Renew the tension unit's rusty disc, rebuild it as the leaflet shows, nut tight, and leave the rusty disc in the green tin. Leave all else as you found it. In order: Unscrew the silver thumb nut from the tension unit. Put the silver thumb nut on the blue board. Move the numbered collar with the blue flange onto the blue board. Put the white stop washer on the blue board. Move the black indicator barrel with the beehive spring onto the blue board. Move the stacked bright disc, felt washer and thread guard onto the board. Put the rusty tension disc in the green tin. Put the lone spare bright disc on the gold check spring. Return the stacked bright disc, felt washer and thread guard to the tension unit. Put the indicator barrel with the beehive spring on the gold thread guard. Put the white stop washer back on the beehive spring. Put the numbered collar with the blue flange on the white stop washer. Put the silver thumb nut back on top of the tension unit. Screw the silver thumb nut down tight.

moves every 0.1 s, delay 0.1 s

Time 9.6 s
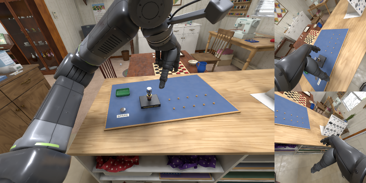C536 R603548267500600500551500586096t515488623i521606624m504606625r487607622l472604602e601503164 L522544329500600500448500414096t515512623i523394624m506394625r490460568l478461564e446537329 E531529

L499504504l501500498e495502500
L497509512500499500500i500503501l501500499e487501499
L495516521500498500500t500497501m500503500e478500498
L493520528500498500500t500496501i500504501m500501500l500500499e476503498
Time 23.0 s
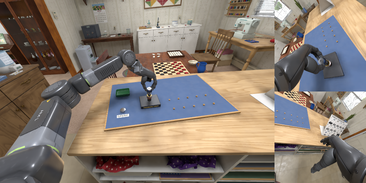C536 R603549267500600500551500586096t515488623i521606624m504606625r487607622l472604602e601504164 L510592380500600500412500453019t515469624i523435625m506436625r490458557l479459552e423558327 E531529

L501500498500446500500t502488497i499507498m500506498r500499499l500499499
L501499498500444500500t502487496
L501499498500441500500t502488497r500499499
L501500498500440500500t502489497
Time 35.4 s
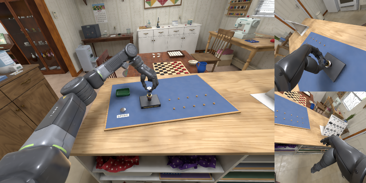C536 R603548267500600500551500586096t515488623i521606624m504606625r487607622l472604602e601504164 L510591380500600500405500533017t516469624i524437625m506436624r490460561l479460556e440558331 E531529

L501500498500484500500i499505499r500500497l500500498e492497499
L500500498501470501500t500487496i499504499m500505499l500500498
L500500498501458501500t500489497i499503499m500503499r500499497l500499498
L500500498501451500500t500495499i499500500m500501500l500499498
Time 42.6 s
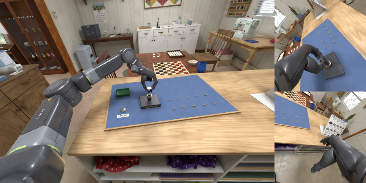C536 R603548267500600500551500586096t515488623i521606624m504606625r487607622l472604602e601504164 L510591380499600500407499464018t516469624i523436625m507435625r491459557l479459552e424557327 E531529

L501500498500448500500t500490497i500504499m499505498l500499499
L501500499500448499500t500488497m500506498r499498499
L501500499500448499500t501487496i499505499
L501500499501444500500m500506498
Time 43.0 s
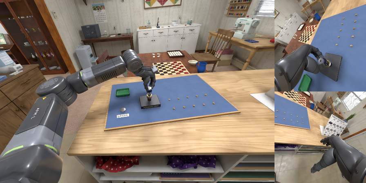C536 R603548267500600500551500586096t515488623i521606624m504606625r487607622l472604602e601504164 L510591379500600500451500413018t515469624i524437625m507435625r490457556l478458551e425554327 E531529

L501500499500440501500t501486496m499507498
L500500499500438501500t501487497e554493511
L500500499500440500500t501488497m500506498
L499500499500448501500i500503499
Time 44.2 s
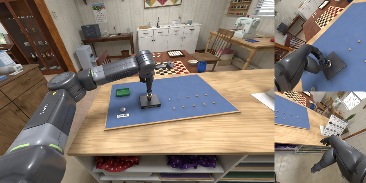C536 R603548267500600500551500586096t515488623i521606624m504606625r487607622l472604602e601503164 L510590379499600500472500404025t515473625i524433625m506432625r490457556l478458551e429553328 E531529

L500500498500557499500t500503500i500498500m500499500r500501504l501502502e482508495
L500500498500553499500m500499500l500501503
L500500499500552499500r501503504l501502506
L500500499500552499500t500495499i500504500m500504500r500502507l500501507
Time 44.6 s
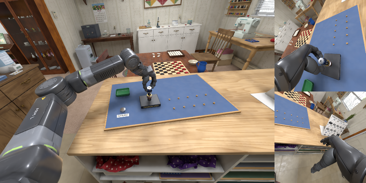C536 R603548267500600500551500586096t515488623i521606624m504606625r487607622l472604602e601503164 L510590379498600500415499447029t515475625i524431625m506431625r490459560l478460555e423556327 E531529

L501500499500553499500r500501506
L501500498500552499500t500496500i500504500m500505500
L501500497500547499500t500498500i500501500m500501500l501500500
L500500497500536499500t501490498i500504499m500503499r500499498l501500498
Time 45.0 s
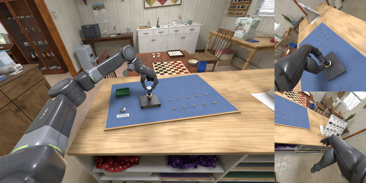C536 R603548267500600500551500586096t515488623i521606624m504606625r487607622l472604602e601503164 L510590380500600500401500512021t515471624i524435625m506435625r490460566l478461560e434559330 E531529

L500500497500508500500t501482494i499508498m500507497r500500497e517497503
L500500498500480501500t501481493i499508497m500508496r500500497l501500497
L500500498501459501500t501482494i499507498m500508497r500500497
L500500498501450500500t501486496r500500497l501500497
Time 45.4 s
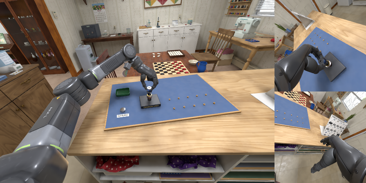C536 R603548267500600500551500586096t515488623i521606624m504606625r487607622l472604602e601504164 L510591379499600500400499500017t516468624i524437624m506436624r490460562l479461557e431558329 E531529

L500499498501447499500i499506499m500508498r500500497e476492493
L501500498500448499500t501487496m499507498r500500497l500500498
L501500498500448500500t500488497i499505499r500499497l500500498
L501500498500448500500t500490497i499504499m500505498l500500498e512500504
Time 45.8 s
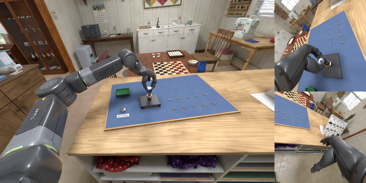C536 R603548267500600500551500586096t515488623i521606624m504606625r487607622l472604602e601504164 L510591380500600500424500435017t516469624i524437625m506436625r490460559l479460554e422555327 E531529

L501500498500446500500t500492498i499503499m500504499r500499498l500499498
L501501498500443500500t500493498i500502499m500503499
L501500498500440500500t500494499m500503499r499499499
L501500499500438500500t500495499i500501500r499498500l500499499e552489510
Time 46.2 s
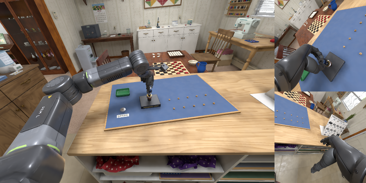C536 R603548267500600500551500586096t515488623i521606624m504606625r487607622l472604602e601503164 L511591380500600500488500401018t515469624i524437625m506435625r490459557l479460552e432554329 E531529

L500500499500440500500l500499500
L500500498500448501500
L500501498500462501500t501496499m500502499e542495502
L500501498500492501500t500499500m500501500
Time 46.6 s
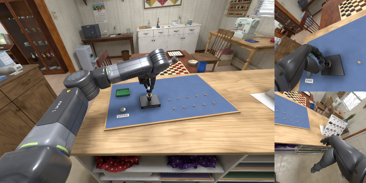C536 R603548267500600500551500586096t515488623i521606624m504606625r487607622l472604602e601503164 L511591380501600500554500416019t515470624i524437625m506435625r490457557l478459552e449551331 E531529

L499500498500521501500t500501500i500499500m500499500r500501500
L499500498499544500500t500501500i500498500m500499500e463501497
L499501498499555500500t499502500i500498500m500498500
L499500498500561500500t499502500i500497500m500497500
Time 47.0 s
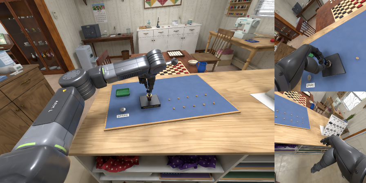C536 R603548267500600500551500586096t515488623i521606624m504606625r487607622l472604602e601503164 L510591380500600499512499401023t515472625i524435625m506434625r490458557l478459552e437550330 E531529

L499501497500561500500t500504500i500496500m500496500
L500500498500559499500t500503500e469509492
L500499498500556499500r500501503l500501502
L500499499501554499500t500501500r501503504l501502505
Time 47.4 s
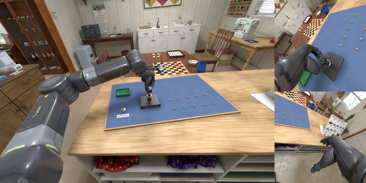C536 R603548267500600500551500586096t515488623i521606624m504606625r487607622l472604602e601503164 L510591379499600499439499421030t515475625i524431625m506430625r490458558l478459552e424553327 E531529

L500499499500553499500r500501506
L500500499500552498500t500494500i500505500m500505500r500500506l501501505
L501500499500553498500t500494500
L500500498500552499500i500505500m500505500l500500502
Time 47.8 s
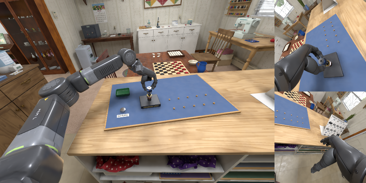C536 R603548267500600500551500586096t515488623i521606624m504606625r487607622l472604602e601503164 L510590380499600500402499480023t515472625i524434625m506434625r490460565l479461559e427557328 E531529

L501500498500547499500t500496499i500502500m500501500e548500511
L500500497500539500500t501490497i499505498m500503498r500500498l500500498
L500500497501523500500t501486496i499506498m500506498r500500497
Lt500489497i499504499m500505498l501500497
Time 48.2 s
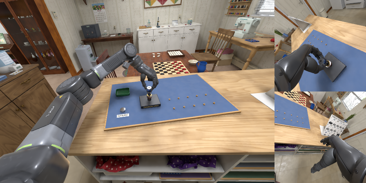C536 R603548267500600500551500586096t515488623i521606624m504606625r487607622l472604602e601503164 L510590379500600500405500531018t516469624i524437625m506435625r490460564l479461558e439557330 E531529

Lt500489497i499504499m500506498r500500497l501499497
L500499497500500500500t500491497i499503499m500504498r500500497
Lt499494499i500502500m500503499l500500498
Lt499495499r500500497l500500498
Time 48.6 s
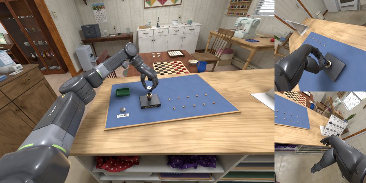C536 R603548267500600500551500586096t515488623i521606624m504606625r487607622l472604602e601503164 L510590379500600500405501532018t516469624i523436625m506435625r490460561l479460555e439557331 E531529

Ll500500498
L500500497501491501500i500501499m500502499r500499498l500499499
L500500498501478501500t499496499m500501500r500498500
L500500498500463500500t499496499i500499500l500500501
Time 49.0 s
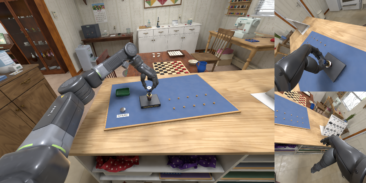C536 R603548267500600500551500586096t515488623i521606624m504606625r487607622l472604602e601504164 L510590379499600500402499520019t515470624i524437625m506435625r490459558l479459553e436557330 E531529

L500500498500454500500m500502499r500500501e471498493
L500500498500449500500r500500501
L501500498501449500500
L501500498501449499500t502496499i499503499
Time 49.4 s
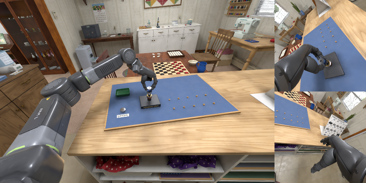C536 R603548267500600500551500586096t515488623i521606624m504606625r487607622l472604602e601504164 L510591380499600500409499458020t513470624i524435625m507435625r490458560l478460554e424556327 E531529

L501500497500450499500t502495498i499504499m500503499
L501500497500450499500t503494498r499500499
L502500497500447500500t503492498i499504499r499499498l500499499
L502500498500443500500t503489498i499506499m499504499l500499498
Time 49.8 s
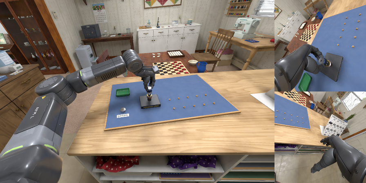C536 R603548267500600500551500586096t515488623i521606624m504606625r487607622l472604602e601503164 L510591380500600500456500410018t514469624i524435625m507436624r490458559l478460554e425553327 E531529

L502500498500440500500t503488497i499507498m499505499r500499498
L501500498500438501500r500499498l500499498e556492510
L501500498499442501500t504490497i500505498m500502499
L501499498499450501500t504492498i500503499m500501500
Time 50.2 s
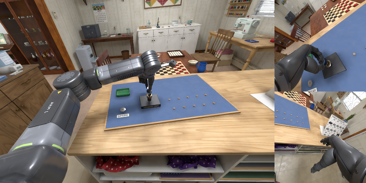C536 R603548267500600500551500586096t515488623i521606624m504606625r487607622l472604602e601503164 L510591380501600500533500406017t513470624i524436625m506437624r490457556l478458551e442551331 E531529

L501500498500470501500t502495499i500502500
L501500498500500501500t500499500i499500500m500501500l500500501
L500500498499528501500t500501500i499499500m500500499r500500501e480499499
L499500498499548500500t501501500m500499500
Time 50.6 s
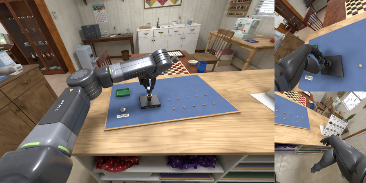C536 R603548267500600500551500586096t515488623i521606624m504606625r487607622l472604602e601503164 L511591380500600500542500409020t513471624i523435625m506437625r490457557l478458552e445551331 E531529

L499500497499558500500t500502500i500498500m500498500
L499500497500561500500t500502500i500497500m500497500e456508492
L499501498500560500500t500504500i500497500m500496500
L499500498500557499500i500498500l501501500
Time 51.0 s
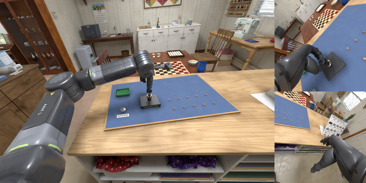C536 R603548267500600500551500586096t515488623i521606624m504606625r487607622l472604602e601503164 L510591380499600500466500406026t513474624i523432625m506433625r490457557l477458552e427552328 E531529

L499501498500555499500t501502500i500498500r500502503l501502502
L500500499500553499500t501501500r500501504l501502505
L500500499500551500500t501498500i500501500m501500500r500502508l501502507
L500500499500552499500t501494500i500504500m501504500
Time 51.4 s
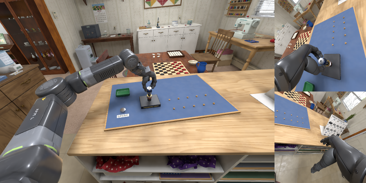C536 R603548267500600500551500586096t515488623i521606624m504606625r487607622l472604602e601504164 L510590380499600500412499452029t514475624i523431625m506431625r490459562l478461557e423556327 E531529

L500501498499553499500e534506510
L500501498499551499500i500504500m500504500
L501500497500545500500t501496499i500502500m500501500
L501500497501528500500t501489497i500504499m499504499r500500498l500500498
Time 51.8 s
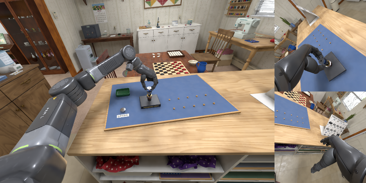C536 R603548267500600500551500586096t515488623i521606624m504606625r487607622l472604602e601504164 L510591380500600500401500516021t516471625i523435625m507435625r490460566l479461559e435558330 E531529

L500500497501500500500t501483494i499507497m499506497r500500497l501500497
L500500498500473500500t500484495i499506498
L500500498500456501500i499506498m500506498r500500497l501499497e472498494
L501499498500450500500t500485496i499507499r500500497
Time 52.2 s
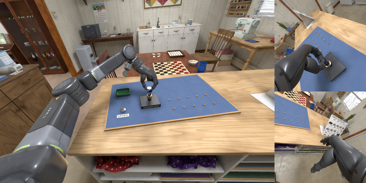C536 R603548267500600500551500586096t515488623i521606624m504606625r487607622l472604602e601504164 L510591380500600499400500495018t516469624i523436625m506436624r490460563l479461556e430558329 E531529

L501499498501449500500t500484495i499508498m500507498l500500498
L501500498501449500500t500485496i499507499r500499497l500500498
L501500498500449500500t500487496i499505498m500505498l500500498
L501500498500448500500t500490497i499504499m500504499r500499497l500499498e512498504
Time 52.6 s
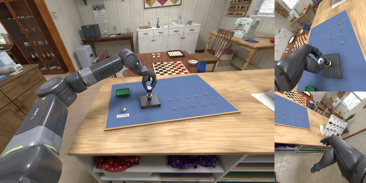C536 R603548267500600500551500586096t515488623i521606624m504606625r487607622l472604602e601504164 L510590380499600500426500433018t515469624i523437625m506436625r490459559l479460553e423554327 E531529

L501500498500446500500t500492498i500503499m500503499l500499498
L501499498500443500500t499493498r500499498
L501498499501445500500i500503499l500499499
L500499499501452500500t500494498r500499499e541490508
